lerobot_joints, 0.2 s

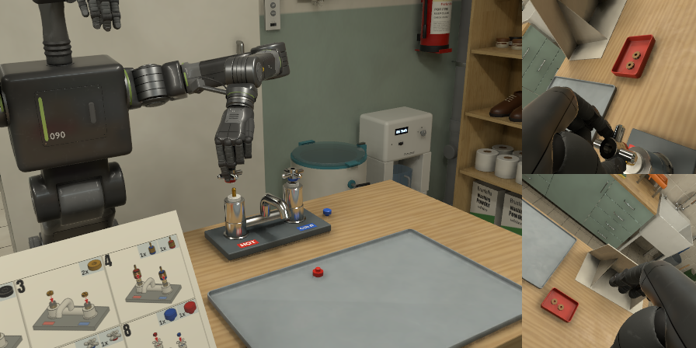R joints 139 4 -76 65 -89 106 -118, 435 39 1341, 0 0 -100, 100 0 0, 96, tips 15 -12 123, 21 106 124, 4 106 125, -13 107 122, -28 104 102. L joints 117 68 -105 112 98 -56 5, 468 251 1017, 0 0 -100, -77 64 0, 8, tips 15 -30 124, 17 -61 125, 7 -45 63, -10 -43 56, -22 -42 51. Torso joints 262. Camera 1453 -177 1402, -84 43 -34, 46 88 -4
{"right_j1.pos": 138.6, "right_j2.pos": 3.7, "right_j3.pos": -75.9, "right_j4.pos": 64.7, "right_j5.pos": -89.3, "right_j6.pos": 106.4, "right_j7.pos": -118.1, "right_grip.pos": 100, "right_thumb_x.pos": 14.9, "right_thumb_y.pos": -12.0, "right_thumb_z.pos": 123.1, "right_index_x.pos": 21.1, "right_index_y.pos": 105.6, "right_index_z.pos": 124.2, "right_middle_x.pos": 3.9, "right_middle_y.pos": 106.2, "right_middle_z.pos": 125.3, "right_ring_x.pos": -12.5, "right_ring_y.pos": 106.7, "right_ring_z.pos": 121.6, "right_little_x.pos": -28.2, "right_little_y.pos": 104.4, "right_little_z.pos": 102.2, "left_j1.pos": 117.1, "left_j2.pos": 67.7, "left_j3.pos": -104.7, "left_j4.pos": 111.9, "left_j5.pos": 97.6, "left_j6.pos": -56.2, "left_j7.pos": 4.6, "left_grip.pos": 8, "left_thumb_x.pos": 15.2, "left_thumb_y.pos": -30.2, "left_thumb_z.pos": 123.8, "left_index_x.pos": 16.5, "left_index_y.pos": -61.5, "left_index_z.pos": 125.2, "left_middle_x.pos": 6.7, "left_middle_y.pos": -44.9, "left_middle_z.pos": 63.0, "left_ring_x.pos": -9.6, "left_ring_y.pos": -42.7, "left_ring_z.pos": 55.9, "left_little_x.pos": -21.9, "left_little_y.pos": -41.9, "left_little_z.pos": 50.7, "t1.pos": 262.2}

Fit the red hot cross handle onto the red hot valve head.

{"right_j1.pos": 138.6, "right_j2.pos": 3.8, "right_j3.pos": -75.9, "right_j4.pos": 64.8, "right_j5.pos": -89.3, "right_j6.pos": 106.5, "right_j7.pos": -118.1, "right_grip.pos": 100, "right_thumb_x.pos": 14.9, "right_thumb_y.pos": -11.9, "right_thumb_z.pos": 123.1, "right_index_x.pos": 21.1, "right_index_y.pos": 105.6, "right_index_z.pos": 124.3, "right_middle_x.pos": 3.9, "right_middle_y.pos": 106.2, "right_middle_z.pos": 125.3, "right_ring_x.pos": -12.6, "right_ring_y.pos": 106.7, "right_ring_z.pos": 121.6, "right_little_x.pos": -28.2, "right_little_y.pos": 104.3, "right_little_z.pos": 102.2, "left_j1.pos": 116.5, "left_j2.pos": 68.1, "left_j3.pos": -104.6, "left_j4.pos": 111.1, "left_j5.pos": 98.7, "left_j6.pos": -56.5, "left_j7.pos": 1.6, "left_grip.pos": 0, "left_thumb_x.pos": 18.3, "left_thumb_y.pos": -57.8, "left_thumb_z.pos": 112.3, "left_index_x.pos": 21.1, "left_index_y.pos": -32.9, "left_index_z.pos": 111.6, "left_middle_x.pos": 6.6, "left_middle_y.pos": -45.0, "left_middle_z.pos": 62.9, "left_ring_x.pos": -9.7, "left_ring_y.pos": -42.9, "left_ring_z.pos": 55.8, "left_little_x.pos": -21.4, "left_little_y.pos": -41.5, "left_little_z.pos": 50.9, "t1.pos": 262.2}
